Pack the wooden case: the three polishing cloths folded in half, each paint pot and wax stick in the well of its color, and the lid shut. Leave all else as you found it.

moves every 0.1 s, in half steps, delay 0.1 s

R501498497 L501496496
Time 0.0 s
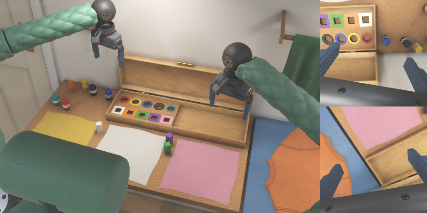C541 R556705479500600500415500552110e627674377 L449704550500600500415500552110e338666489

E501510
E503535
E505565
E507586
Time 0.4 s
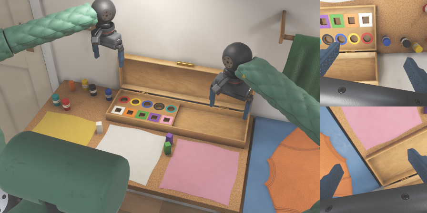C541 R557705479500600500415500552110e627674377 L449704549500600500415500552110e338666489

E507585
E505562
hold
hold
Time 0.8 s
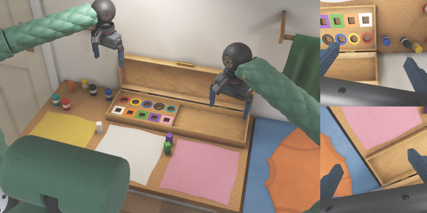C541 R557705479500600500415500552110e627674377 L449704549500600500415500552110e338666489

hold
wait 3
E501500
E515500
E542500
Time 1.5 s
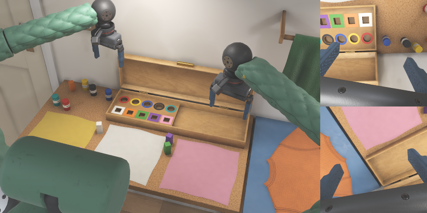C541 R557705479500600500415500552110e627674377 L449704549500600500415500552110e338666489

E576500
E602500
R499496496 E611500
L500496498 E598500
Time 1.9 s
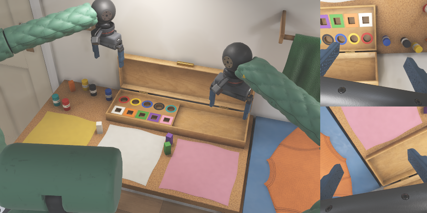C541 R557705479500600500415500552110e627674377 L449704549500600500415500552110e338666489

E568500
hold
hold
hold
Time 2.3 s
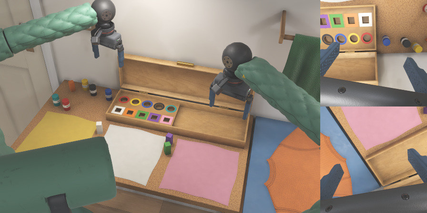C541 R556705479500600500415500552110e627674377 L448704550500600500415500552110e338666489

hold
hold
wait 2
B502505508
B507516524
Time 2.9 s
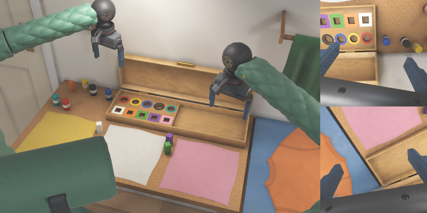C541 R556705479500600500414500552110e627674377 L448704550500600500414500552110e338666489

B511529541
B514539553
B516544560
B516544562
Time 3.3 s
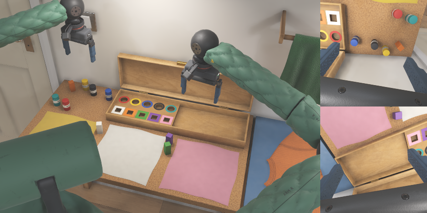C541 R528705502500600500409500541110e614674404 L412704558500600500409500541110e315667485

B514537553
B510527540
B505514519
hold
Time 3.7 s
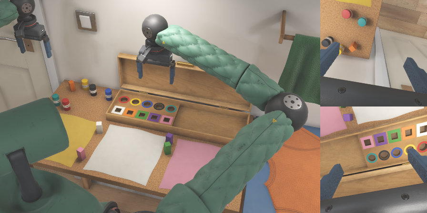C541 R494705523501600499404501528110e592674440 L371705563501600500404501528110e283666476

hold
hold
hold
hold
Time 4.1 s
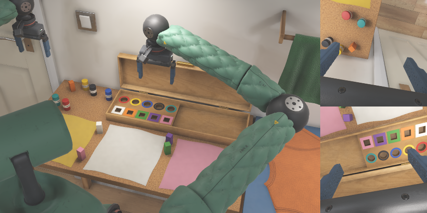C541 R494705522500600500404500528110e589674443 L371703562500600500404500528110e280666475

hold
hold
hold
hold
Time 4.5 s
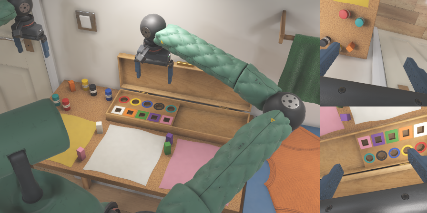C541 R494705523500600500404500528110e589674442 L371704563500600500404500528110e280666475

hold
E493501
E472502
E440504
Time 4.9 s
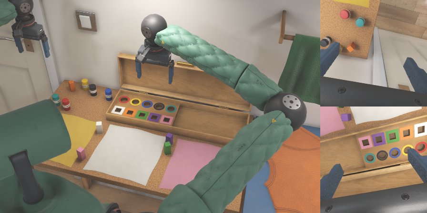C541 R494705523500600500404500528110e589674442 L371704563500600500404500528110e281666475

E406506
E380507
E369508
E373507
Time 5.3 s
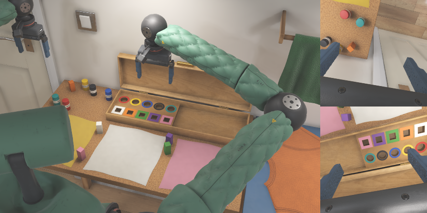C541 R494705522500600500404500528110e589674442 L371704562500600500404500528110e281666475

E395506
E429504
hold
hold
